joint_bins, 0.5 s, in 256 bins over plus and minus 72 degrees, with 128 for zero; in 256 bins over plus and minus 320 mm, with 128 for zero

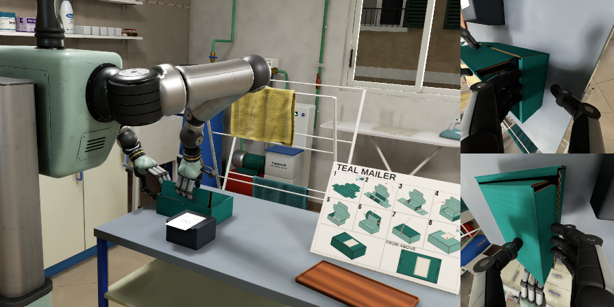R joints 101 24 -125 103 -42 -15 -14, 581 -64 116, 37 19 -91, -93 4 -37, 46, tips 0 -34 145, 23 30 147, 0 30 146, -23 31 147. L joints 67 34 -82 66 -57 21 29, 611 101 66, 0 -65 -76, 1 76 -65, 47, tips 0 32 145, 23 -33 147, 0 -33 146, -23 -32 146. Torso joints 837. Base. Camera -708 -869 639, 86 44 -25, 47 -88 5

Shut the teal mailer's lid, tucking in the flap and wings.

121 112 130 79 109 200 114 90 128 128 128 128 128 128 128 128 128 128 128 128 128 129 129 130 128 127 129 90 128 127 128 128 125 128 128 125 128 128 125 128 128 128 128 128
